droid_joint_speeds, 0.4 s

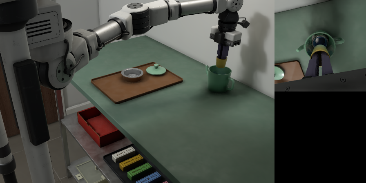R joints -17 96 89 45 87 95 -22, 927 -63 135, 0 1 -100, -9 -100 -1, 8. Torso joints 633. Base. Camera -69 -677 628, 58 65 -50, 75 -66 1

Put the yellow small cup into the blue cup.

[0.00, -0.06, 0.03, 0.01, 0.03, -0.06, 0.00, 0.91, 0.000, 0.000, 0.000, 0.000]
